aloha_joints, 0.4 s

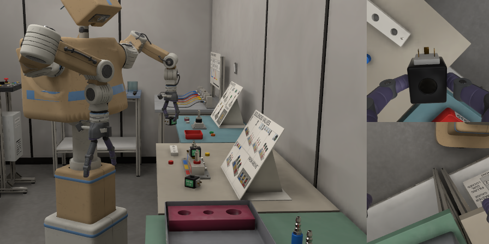R joints 110 47 -124 129 -67 -1 78, 298 -302 1017, 1 0 -100, 0 100 0, 126, tips 0 -74 146, 0 74 147. L joints 61 120 -92 101 -60 8 54, 65 651 1002, 0 1 -100, -95 33 0, 36, tips 0 26 146, 0 -26 146. Torso joints 629. Base. Camera 1121 -1435 1426, -42 89 -19, 90 43 1
[1.068, 2.097, -1.606, 1.767, -1.051, 0.141, 0.946, 0.28, 0.000, 0.026, 0.146, 0.000, -0.026, 0.146, 1.922, 0.813, -2.158, 2.243, -1.168, -0.021, 1.356, 1.00, 0.000, -0.074, 0.146, 0.000, 0.074, 0.147, 0.629, 0.000, 0.000, 0.000]

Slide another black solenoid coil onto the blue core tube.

[1.036, 1.964, -1.384, 2.057, -1.200, 0.025, 1.131, 0.16, 0.000, 0.004, 0.138, 0.000, 0.006, 0.134, 1.923, 0.813, -2.158, 2.245, -1.168, -0.021, 1.358, 1.00, 0.000, -0.074, 0.146, 0.000, 0.074, 0.147, 0.629, 0.000, 0.000, 0.001]
